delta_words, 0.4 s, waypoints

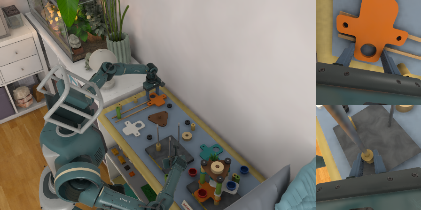R 17 1419 1119, -17 71 69, 97 0 24, 23. L -81 1451 1661, 0 100 0, -79 0 -61, 62. Base. Camera 1480, -2 68 73, 100 3 0

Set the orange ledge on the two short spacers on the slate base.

R down 5 open 11 L right 0 close 5 B500500500
